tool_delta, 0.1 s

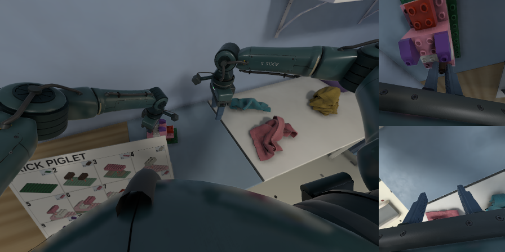R 106 394 410, -1 100 0, -12 0 99, 60. L -178 520 420, -31 94 10, -32 0 -95, 14. Base. Head -15 50. Camera 1364, 0 77 64, 100 0 0

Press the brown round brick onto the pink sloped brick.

R500500500 L500500500500500500486 B500500500 E501499
